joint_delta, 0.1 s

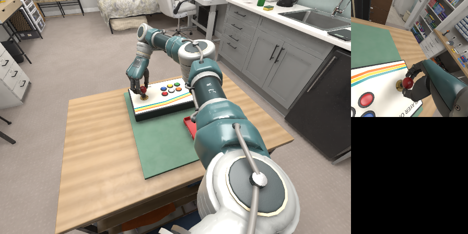R joints 92 56 -103 36 134 -99 -113, 540 -468 114, 0 0 -100, -6 100 0, 31, tips 14 22 125, 23 68 126, 6 67 126, -10 43 56, -22 42 51. Torso joints 671. Head -56 47. Camera 99 -72 557, 37 -56 -74, -83 -55 0

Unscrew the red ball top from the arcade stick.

R511601518658498658717504t501498500i500502500m500503500r500500500l501499500
